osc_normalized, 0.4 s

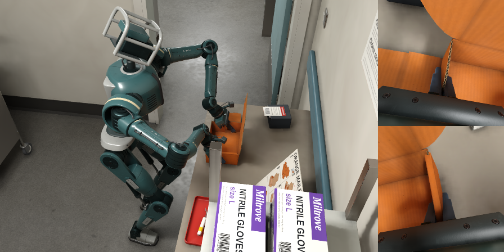R 474 -93 33, 52 2 -85, 4 -100 0, 9. L 495 139 29, 62 1 -78, 2 -100 0, 2. Base. Camera 606 -1357 1410, -17 72 -67, 98 20 -3

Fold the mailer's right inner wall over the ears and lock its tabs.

[-0.001, 0.004, 0.007, 0.000, 0.000, 0.000, 1.00, 0.000, 0.000, 0.000, 0.000, 0.000, 0.000, 1.00, 0.000, 0.000, 0.000]
